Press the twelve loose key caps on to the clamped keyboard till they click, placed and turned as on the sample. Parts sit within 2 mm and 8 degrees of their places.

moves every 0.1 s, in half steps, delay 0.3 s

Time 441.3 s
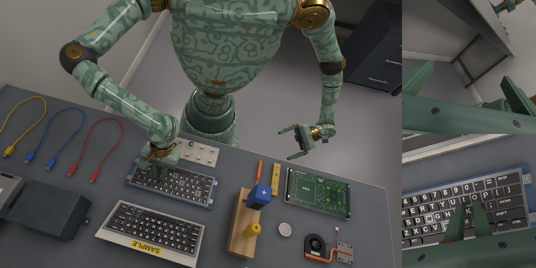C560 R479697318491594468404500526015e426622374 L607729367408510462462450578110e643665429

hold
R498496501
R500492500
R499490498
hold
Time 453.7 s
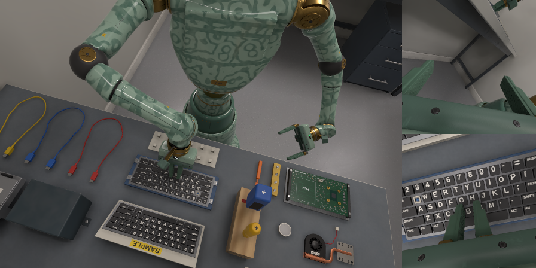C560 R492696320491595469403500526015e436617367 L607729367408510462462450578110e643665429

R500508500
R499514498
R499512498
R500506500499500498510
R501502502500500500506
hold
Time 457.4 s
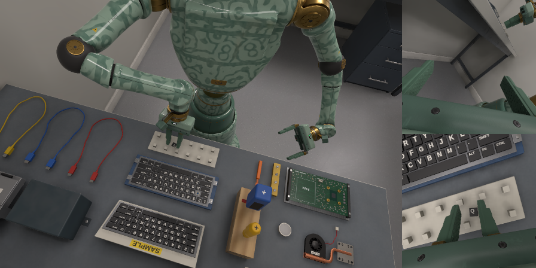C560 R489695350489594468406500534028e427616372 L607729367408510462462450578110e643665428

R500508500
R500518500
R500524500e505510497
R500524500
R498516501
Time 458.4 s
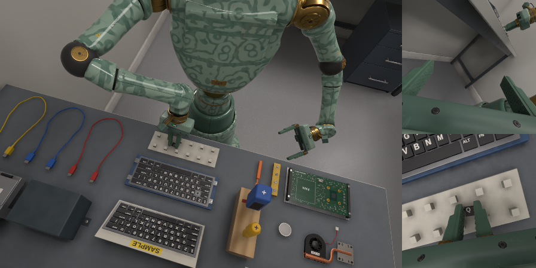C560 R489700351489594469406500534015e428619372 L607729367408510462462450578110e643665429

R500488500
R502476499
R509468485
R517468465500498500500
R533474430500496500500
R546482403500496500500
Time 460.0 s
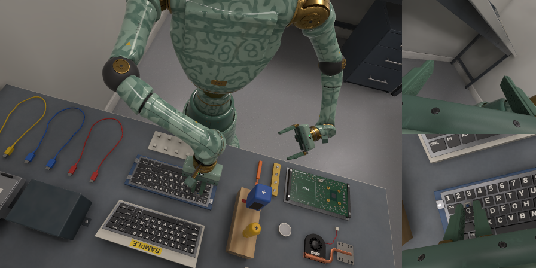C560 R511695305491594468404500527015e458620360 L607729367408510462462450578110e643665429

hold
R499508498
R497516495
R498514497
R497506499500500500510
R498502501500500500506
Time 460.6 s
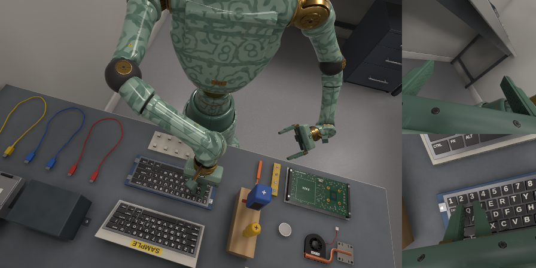C560 R511697305491594468404500527015e458621360 L607729367408510462462450578110e643665429

hold
hold
hold
R500496500
R500492500
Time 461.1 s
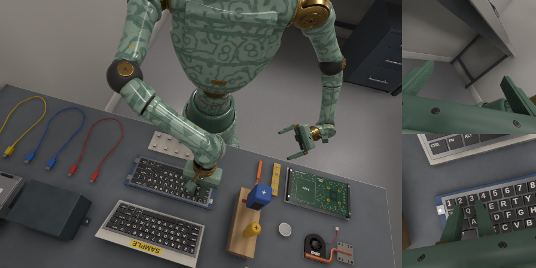C560 R511698304491594467404500526021e458621360 L607729367408510462462450578110e643665429

hold
R499494498
R499496498500500500479
hold
hold
hold
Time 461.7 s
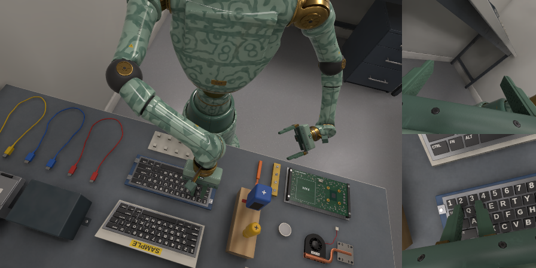C560 R511696304491594468404500527021e458621360 L607729367408510462462450578110e643665429

hold
R500508500
R500514500
R499518503
R499518503
R498520501
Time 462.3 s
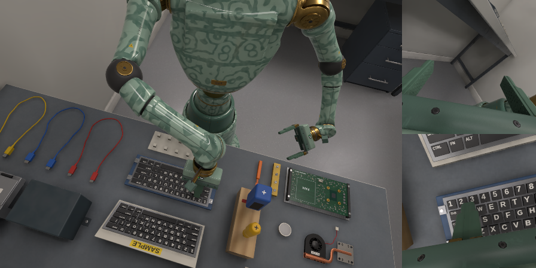C560 R511698304491594468404500527000e459621360 L607729367408510462462450578110e643665429

hold
hold
R499496503
R498474504
R491452515500498500500
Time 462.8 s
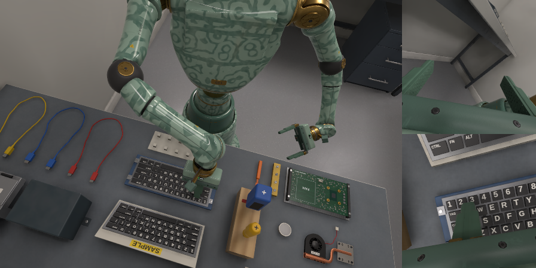C560 R511698304491594467404500526000e459622360 L607729367408510462462450578110e643665428

R480440532498496501540
R470440549498492501540
R464444557498492501540e433450518
R461446561498490501540e433450522
R461446564498490501538
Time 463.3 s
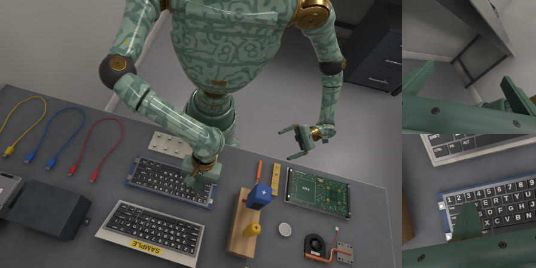C560 R509690307491594467403500525013e453616360 L607729367408510462462450578110e643665429

R460446567500490500500
R461448564500492500500
R468448550498494501500
R476452537498494501500
R487470520
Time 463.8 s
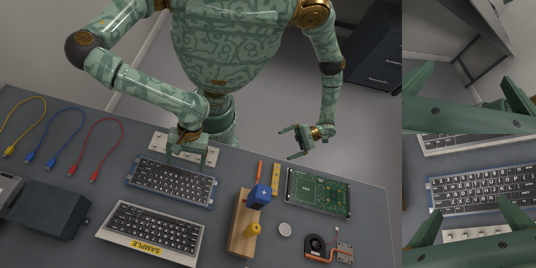C560 R498674324494593464401500516091e433603368 L607729367408510462462450578110e643665428

R497488509
hold
hold
hold
hold
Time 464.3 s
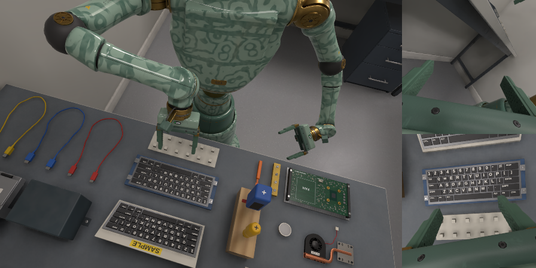C560 R493667330495593463401500512091e428598371 L607729367408510462462450578110e643665428

hold
hold
hold
hold
hold
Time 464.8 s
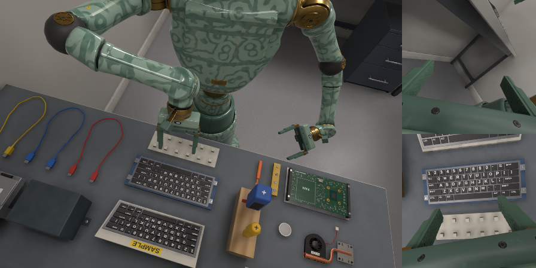C560 R494667330495593463401500513091e428598371 L607729367408510462462450578110e643665428

hold
hold
hold
hold
hold
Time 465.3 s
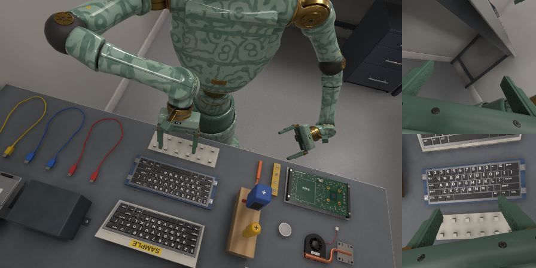C560 R494667330495593463401500513091e428598371 L607729367408510462462450578110e643665428

done
